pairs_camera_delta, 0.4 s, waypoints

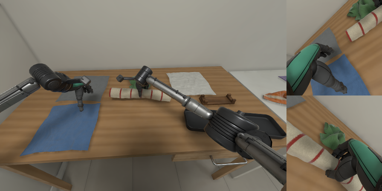R -18 -25 686, 0 68 73, -4 -73 68, 35, tips 16 17 125, 20 67 126, 4 67 125, -13 65 122, -28 61 109. L -271 18 548, -1 73 68, 0 68 -73, 96, tips 16 13 123, 21 -106 124, 4 -107 125, -13 -107 122, -28 -104 102. Base. Head 0 40. Camera 1385, 0 -73 -68

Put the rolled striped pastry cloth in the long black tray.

R: position x=-1 y=+6 z=-21 rotation rx=+0.0 ry=+0.1 rz=+0.0 grip=-15 thumb thumb_x=+1 thumb_y=+25 thumb_z=-5 index index_x=+0 index_y=-12 index_z=-3 middle middle_x=+1 middle_y=-5 middle_z=-1 ring ring_x=+0 ring_y=-5 ring_z=-1 little little_x=+0 little_y=+1 little_z=+0 | L: position x=+0 y=+0 z=+0 thumb thumb_x=+0 thumb_y=+0 thumb_z=+0 index index_x=+0 index_y=+0 index_z=+0 middle middle_x=+0 middle_y=+0 middle_z=+0 ring ring_x=+0 ring_y=+0 ring_z=+0 little little_x=+0 little_y=+0 little_z=-1 | base forward=+0 left=+0 turn_left=+0.0
